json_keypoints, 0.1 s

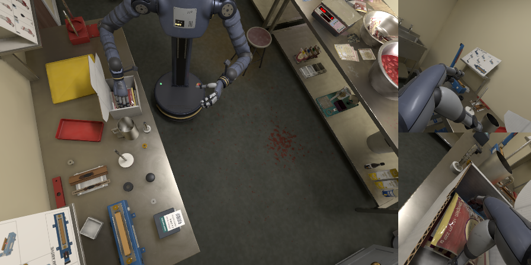R 447 -358 904, 3 -8 -100, 97 23 2, 96, tips 13 -19 119, 21 116 118, 4 116 119, -13 115 116, -27 108 99. L 560 76 1170, 20 -97 -17, -94 -15 -29, 96, tips 15 12 123, 21 -106 124, 4 -106 125, -13 -107 122, -28 -104 102. Base. Camera 1079 -51 2062, -33 12 -94, 4 99 11
{"right": {"points": [443.2, -347.9, 1023.8, 390.8, -370.8, 903.4, 503.8, -344.5, 905.2], "thumb": [13.4, -19.4, 118.5], "index": [21.2, 116.5, 117.5], "middle": [3.9, 116.1, 119.1], "ring": [-13.2, 115.3, 115.6], "little": [-26.7, 108.3, 99.4]}, "left": {"points": [535.5, 191.6, 1189.7, 505.0, 67.2, 1152.8, 614.6, 84.4, 1186.7], "thumb": [15.0, 12.0, 123.1], "index": [21.1, -105.6, 124.2], "middle": [4.0, -106.2, 125.3], "ring": [-12.6, -106.9, 121.5], "little": [-28.1, -104.4, 102.2]}, "base": [0.0, 0.0, 0.000]}

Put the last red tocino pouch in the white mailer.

{"right": {"points": [443.3, -347.9, 1030.3, 390.9, -370.8, 909.9, 503.8, -344.5, 911.6], "thumb": [12.8, -20.7, 117.8], "index": [21.2, 115.6, 117.9], "middle": [3.9, 115.5, 119.6], "ring": [-13.2, 115.7, 115.4], "little": [-27.7, 113.2, 95.5]}, "left": {"points": [535.2, 191.5, 1189.9, 504.7, 67.1, 1153.1, 614.3, 84.3, 1187.0]}}
